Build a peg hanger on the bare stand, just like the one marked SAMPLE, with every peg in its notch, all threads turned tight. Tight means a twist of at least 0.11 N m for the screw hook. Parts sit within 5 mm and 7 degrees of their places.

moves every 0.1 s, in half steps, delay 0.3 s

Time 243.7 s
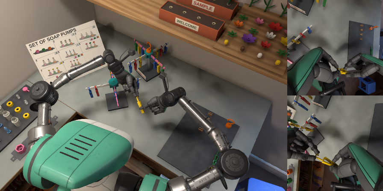C555 R498740398414550488537576553002t516535625i516559626m506545562r490543556l478542551e575703317 L489734413539544419470423444000t515465624i516444626m506456570r490460561l479461555e389713399

Rt500499500i500501500 Lm500500497r500499498l500499498
Rt501499500i500502500
Rt501498500i500502500 Lt500493498m500500497
Rt501498500i500502500 Li501507497m500499498r499499499l500499499
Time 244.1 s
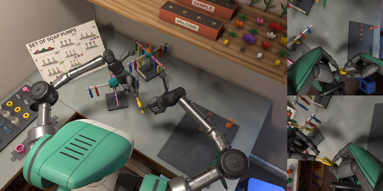C555 R498740398414550488537576553003t515534625i516560626m506545562r490543556l478542551e575703317 L489734413539544419470423444000t515464624i516444626m506456566r491460558l479461553e389713399

Rt500495500i499504500m500499504r500498504l501498502 Lt499503501i499498501m500501510r499500509l500501508
Rt499497500i499502500m500500505l500499503 Lt500499501i500500501l500501508
Rm500499508r500498507l501498506
Rm500500503l500500504 Lt500497501r500500502
